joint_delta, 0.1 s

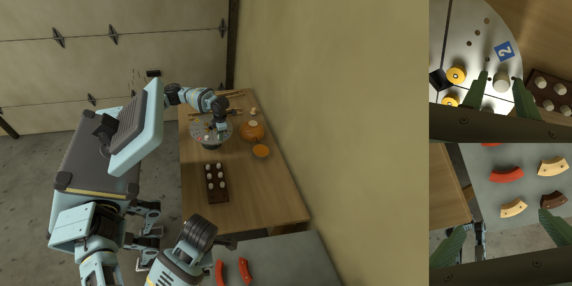R joints 140 70 -80 115 -73 111 -132, 420 -362 1025, 1 0 -100, 0 -100 0, 110. L joints 127 41 -83 88 94 -100 -125, 571 239 941, 0 -1 -100, 12 -99 1, 38. Torso joints 334. Base. Camera 429 -549 1769, 10 66 -74, 99 -15 0

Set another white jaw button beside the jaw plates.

L519483514498514476519500 B500500500
